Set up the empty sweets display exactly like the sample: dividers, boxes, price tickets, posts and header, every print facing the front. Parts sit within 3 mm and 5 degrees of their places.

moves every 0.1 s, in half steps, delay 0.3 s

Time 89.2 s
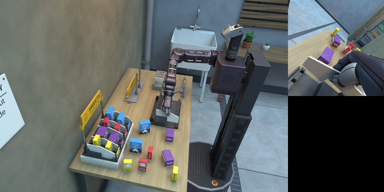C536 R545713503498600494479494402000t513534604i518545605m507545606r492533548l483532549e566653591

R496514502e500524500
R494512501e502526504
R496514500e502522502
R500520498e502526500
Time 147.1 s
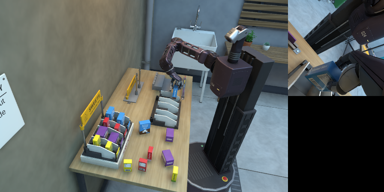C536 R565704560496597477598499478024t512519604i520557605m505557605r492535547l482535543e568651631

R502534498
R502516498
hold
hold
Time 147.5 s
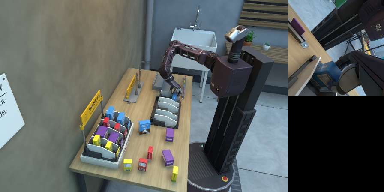C536 R565718560496597476598499479024t512519604i520557605m505557605r492535547l482535543e567655630

Rt501509498i500496499m500495498r500501500
Rt501500500i500500501m500499500r500500499
Rt500498500i500502500m500502500r500499500
Rt500496500i500504500m500504500r500499500
Rt500491500i500511500m500513500r500500501l500500501
Rt500490500i500511500r500500505l501497503
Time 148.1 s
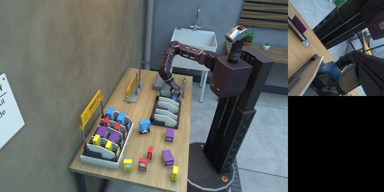C536 R565719560496597476598499479028t512517604i520557606m505557605r492535547l482535543e567655629

Rt501495500m500508500r500499504l500499503
Rl501498503
Rr500500504l500500504
Rr500500504
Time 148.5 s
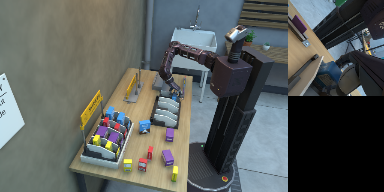C536 R565719560496597476598499479048t512508604i520568605m505569605r492534550l482533545e567655629

R500498500l500500503
R500496500r500500502
R502486498
R502470498
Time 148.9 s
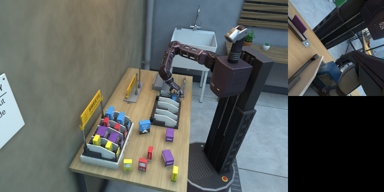C536 R565719560496597476598499479048t513509604i520569605m505570605r492534554l482533549e567655630

R500454498
R500442498
R481442490500506500500
R446452479502514500500
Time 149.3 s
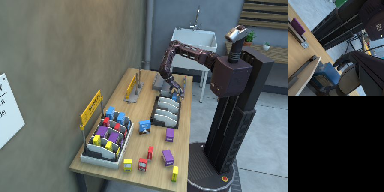C536 R565714560496597476598499479048t513509604i520569605m505570605r492534555l482533550e568653630

R411472467502520500500e469482460
R392494459500524500500e460488447
R390508459500526502500e462500447
R400514464500524502500e466504448
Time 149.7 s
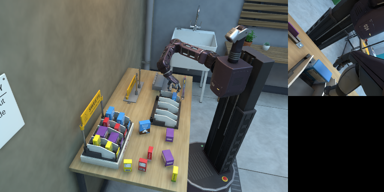C536 R555704557494597477596499471048t513509604i520569605m505570605r492534555l482533550e565650627

R423518473500520502500
R452526482500512502500
R477524491500506502500
hold
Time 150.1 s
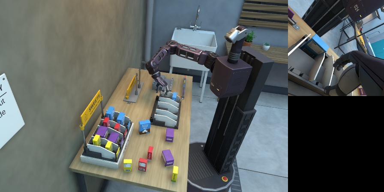C536 R535706550490597478590499456048t513509604i520569605m505570605r492534555l482533550e558650616

R500504498
hold
hold
B501501500
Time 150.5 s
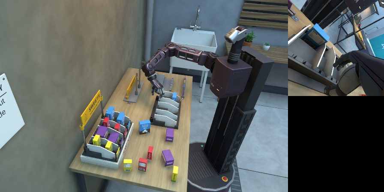C536 R532710549489597478589499453048t513509604i520569605m505570605r492534555l482533550e556652614

B504505503
B510513508
B517522514
R499500492502500500500 B524531519
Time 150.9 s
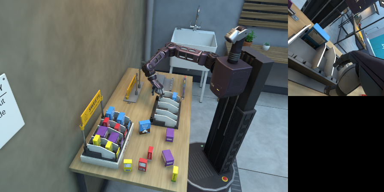C536 R531710548489597478589500454048t513509604i520569605m505570605r492534555l482533550e556652613

B529539524
B534546528
B537550531
B539552533
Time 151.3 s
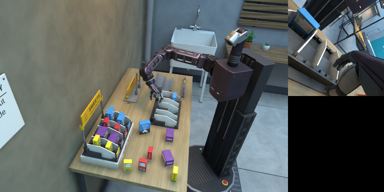C536 R526710527490597478591500458048t513509604i520569605m505570605r492534555l482533550e547652593

R502500500 B540554534
B539553533
B537550531
B535546529
